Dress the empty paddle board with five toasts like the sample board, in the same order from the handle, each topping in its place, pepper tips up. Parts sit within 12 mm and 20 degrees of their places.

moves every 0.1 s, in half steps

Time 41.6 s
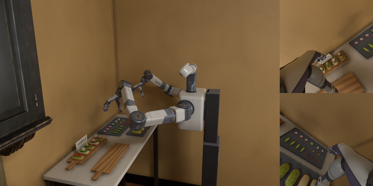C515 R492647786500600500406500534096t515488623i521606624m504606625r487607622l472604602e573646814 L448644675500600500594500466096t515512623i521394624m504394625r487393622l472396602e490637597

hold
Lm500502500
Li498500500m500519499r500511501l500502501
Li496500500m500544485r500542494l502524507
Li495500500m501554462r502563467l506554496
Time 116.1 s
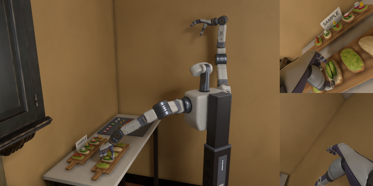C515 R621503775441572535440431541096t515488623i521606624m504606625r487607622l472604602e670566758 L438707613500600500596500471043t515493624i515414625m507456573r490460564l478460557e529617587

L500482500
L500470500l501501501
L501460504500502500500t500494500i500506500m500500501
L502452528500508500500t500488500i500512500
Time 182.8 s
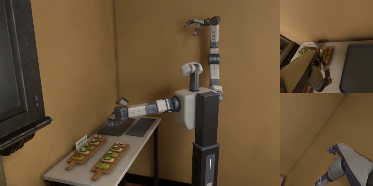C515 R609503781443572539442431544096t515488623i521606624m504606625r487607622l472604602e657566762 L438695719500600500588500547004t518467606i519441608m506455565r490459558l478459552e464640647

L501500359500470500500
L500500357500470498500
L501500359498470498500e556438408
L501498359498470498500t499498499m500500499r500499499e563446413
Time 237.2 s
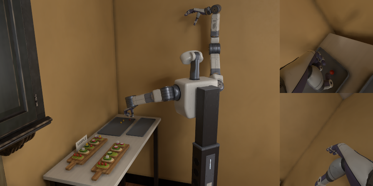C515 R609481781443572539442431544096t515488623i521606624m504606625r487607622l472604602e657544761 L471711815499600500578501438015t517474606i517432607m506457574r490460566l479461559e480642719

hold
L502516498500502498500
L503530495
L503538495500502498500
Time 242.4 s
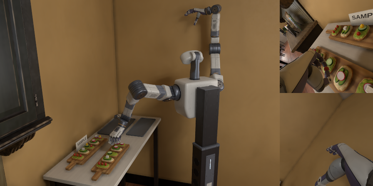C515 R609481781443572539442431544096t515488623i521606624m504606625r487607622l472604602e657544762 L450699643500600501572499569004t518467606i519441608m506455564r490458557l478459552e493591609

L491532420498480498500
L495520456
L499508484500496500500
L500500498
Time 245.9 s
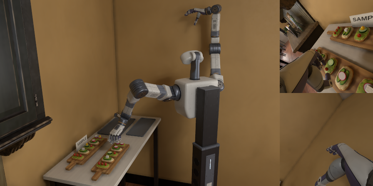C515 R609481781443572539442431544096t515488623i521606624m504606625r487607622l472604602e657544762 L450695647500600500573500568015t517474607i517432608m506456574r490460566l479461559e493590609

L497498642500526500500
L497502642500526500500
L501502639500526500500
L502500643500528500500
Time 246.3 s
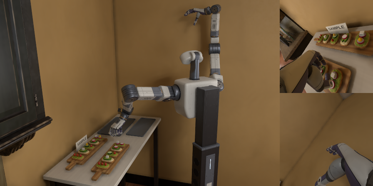C515 R608481781443573539442431544096t515488623i521606624m504606625r487607622l472604602e657544762 L450695671500600500583500556015t517474607i517432608m506456574r490460566l479461559e479600620

L502500643500528500500
L499500641500526500500
L499502639502526500500
L499500639502526500500
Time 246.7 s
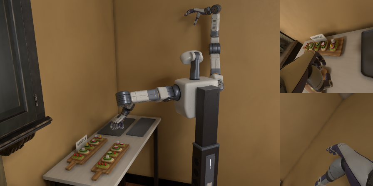C515 R609481781443573539442431544096t515488623i521606624m504606625r487607622l472604602e657544762 L450695703501600499593500537015t517474607i517432608m506456574r490460566l479461559e468613637

L501500639502526502500
L501500641500526502500e473554604
L501500641500526500500e480542607
L499500641500526500500e488540607
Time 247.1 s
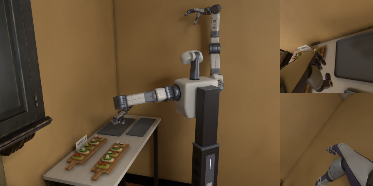C515 R609481781443572539442431544096t515488623i521606624m504606625r487607622l472604602e657544762 L450695731500600499598500520015t517474607i517432608m506456574r490460566l479461559e462624657

L499502641500526500500e495538603
L499506641502526502500e502532608
L499510639502526502500
L500522637502528502500
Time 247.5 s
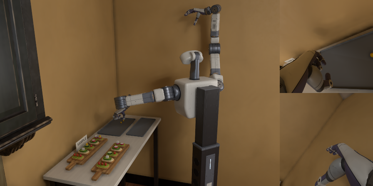C515 R609481781443573539442431544096t515488623i521606624m504606625r487607622l472604602e657544762 L450696759500600499600500502015t517474607i517432608m506456574r490460566l479461559e462631679

L500536635500528500500
L501548629500526500500
L499556621502524502500
L499552600502522502500e538524582
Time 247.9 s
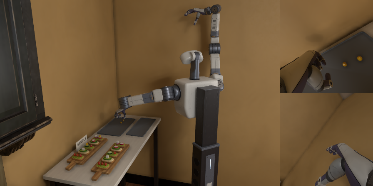C515 R609481781443573539442431544096t515488623i521606624m504606625r487607622l472604602e657544762 L451704786500600499599499484015t517474607i517432608m506456574r490460566l479461559e469638700

L500542578502516502500
L499522543502510502500
L499510515
hold
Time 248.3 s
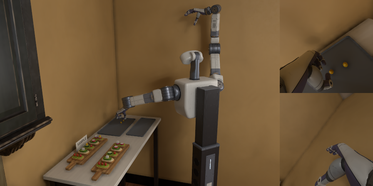C515 R609481781443573539442431544096t515488623i521606624m504606625r487607622l472604602e657544761 L451710797500600499597500476015t517474607i517432608m506456574r490460566l479461559e474640709

hold
hold
hold
L500516500
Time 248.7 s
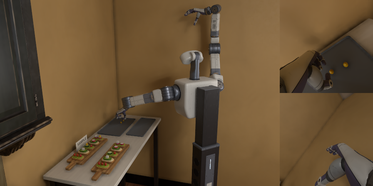C515 R609481781443572539442431544096t515488623i521606624m504606625r487607622l472604602e657544761 L451710796500600500597500476015t517474607i517432608m506456574r490460566l479461559e474640709

L500532498
L499542496
L500540498
L502530500
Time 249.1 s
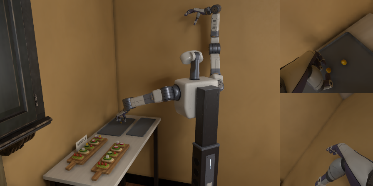C515 R609481781443572539442431544096t515488623i521606624m504606625r487607622l472604602e657544761 L450716796500600500597500476015t517474607i517432608m506456574r490460566l479461559e475644710

L502522500t500495500i500505500
L500512500
Li500505500
Li501505500
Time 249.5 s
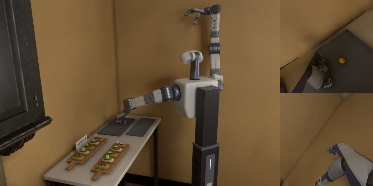C515 R609481781443572539442431544096t515488623i521606624m504606625r487607622l472604602e657544761 L451720796500600500597500476008t517470607i518436608m506456574r490460566l479461559e476645710

Li501505500
Lt501498500i501505500
Lt500497500i500505500
Lt500499499i500501499
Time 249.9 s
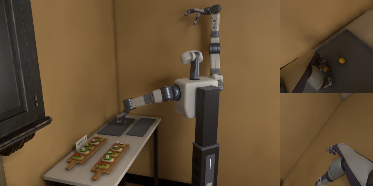C515 R609481781443572539442431544096t515488623i521606624m504606625r487607622l472604602e657544761 L451720796500600500597500476005t517469607i518441608m506456574r490460566l479461559e476645710

Lt500497498i500503498m500500497r500500498l500500498
Lr500500497l501500497
Lt501496498i501504498m500500497
Li501505498m500500497r500500497l501500497
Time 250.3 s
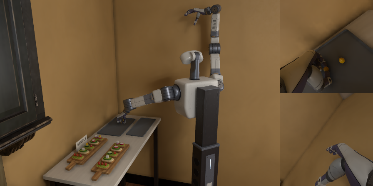C515 R609481781443572539442431544096t515488623i521606624m504606625r487607622l472604602e657544761 L451720796500600500597500476004t517467606i518441608m506456571r491460563l479461557e476645710

L500498500m500500497r500500497
L500492500m500500497r500500497l500500498
L500482500
L498470500m500500497r499499498l500499498
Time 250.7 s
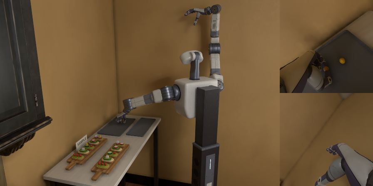C515 R609481781443572539442431544096t515488623i521606624m504606625r487607622l472604602e657544761 L451719796500600500597500476003t518467606i518441608m506456567r491460560l479461554e476644710

L498456498500498498500
L499432494500492498500e482462494
L501410484500486500500t500498499m500499499r500499499l500499499e476456485
L497406449500476500500e469460458
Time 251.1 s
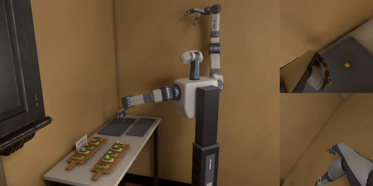C515 R609481781443573539442431544096t515488623i521606624m504606625r487607622l472604602e657544761 L450706795500600500598500480003t518467606i518441608m506456565r490460559l479460553e472638708

L495424411500468500500e463468432
L491454379500464500500r500499499e461474414
L492482365500464498500
L492498357498464498500
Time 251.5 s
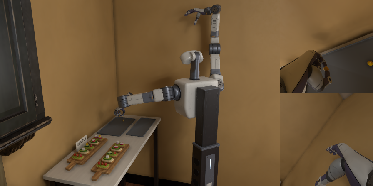C515 R609481781443572539442431544096t515488623i521606624m504606625r487607622l472604602e657544761 L449695773500600501600500503004t518467606i518441608m506455564r490458558l478459552e465633692

L492500357498464498500
L492502357498464498500
L492502357498464498500
L492502357498464500500
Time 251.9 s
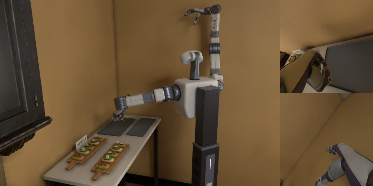C515 R609481781443572539442431544096t515488623i521606624m504606625r487607622l472604602e657544761 L448695745500600500596500527004t518467606i518441608m506455564r490458557l478459552e462630671

L492502355500462500500
L492502357500464500500
L492502357498464498500
L492500358498464498500
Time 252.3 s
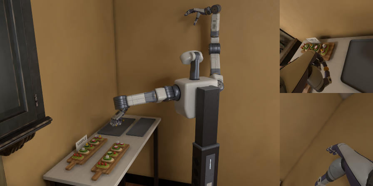C515 R609481781443572539442431544096t515488623i521606624m504606625r487607622l472604602e657544761 L446695716500600500586500551004t518467606i518441608m506455564r490458557l478459552e463622650

L492500358500464498500
L492500358500464500500
L492500358500464500500e540444420
L493500360498464500500e545448423
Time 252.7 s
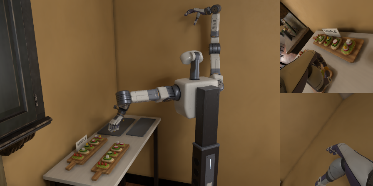C515 R609481781443572539442431544096t515488623i521606624m504606625r487607622l472604602e657544761 L444695688500600501571500571004t518467606i518441608m506455564r490458557l478459552e470609632

L493500360500464498500e549448430
L491502361500466498500e550448438
L491504359498464500500e548452449
L493516362498464500500e544462456
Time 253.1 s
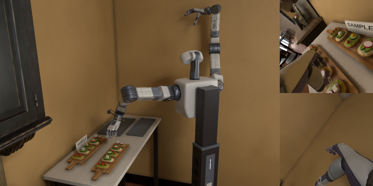C515 R609481781443572539442431544096t515488623i521606624m504606625r487607622l472604602e657544762 L443696663500600501554499584004t518467606i518441608m506455564r490458557l478459552e480599619

L493524369500466500500
L493532389500472500500
L494530415500478500500
L498520453498486500500
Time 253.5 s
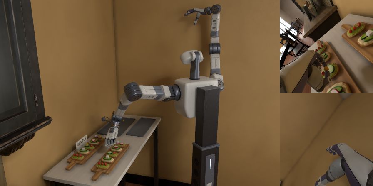C515 R609481781443572539442431544096t515488623i521606624m504606625r487607622l472604602e657544762 L442701639500600501534499594004t518467606i518441608m506455564r490458557l478459552e485595614

hold
hold
hold
hold
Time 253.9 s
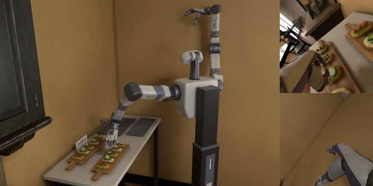C515 R609481781443573539442431544096t515488623i521606624m504606625r487607622l472604602e657544762 L441702635500600500530500595004t518467606i518441608m506455564r490458557l478459552e485595615

L500512500t499498499r500499500
L500524500
L500530500
L500528502
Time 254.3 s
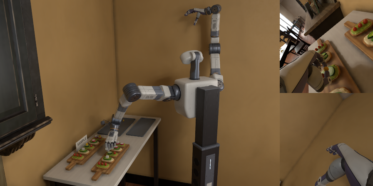C515 R609481781443572539442431544096t515488623i521606624m504606625r487607622l472604602e657544762 L441706635500600500530500595004t517467606i518441608m506455564r490458557l478459552e483597616

L500522502
L500516500i501504498
L500508500t500499500i500501500
Lt500501500i500499500
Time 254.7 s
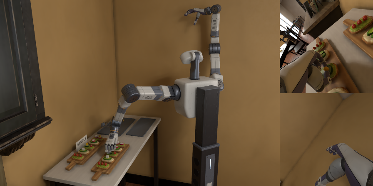C515 R609481781443572539442431544096t515488623i521606624m504606625r487607622l472604602e657544762 L441709635500600500530500595004t517467606i519441608m506455564r490457557l478459552e482598618

Lt500503500i499497500
L500500500t500505500i500495499
Lt500506501i499494499m500501504r500502503l500501503
Lt500502500m500500506r500502504l500501504
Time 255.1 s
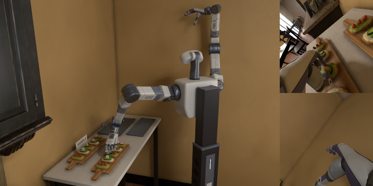C515 R609481781443572539442431544096t515488623i521606624m504606625r487607622l472604602e657544762 L442710635500600500530500595012t517472607i518435607m506456565r490458558l478459553e481598618

Li499498500m500500506r500501503l500501502
Lm500500505r500500502l500500502
L500492500m500501504r500500502
L500482500
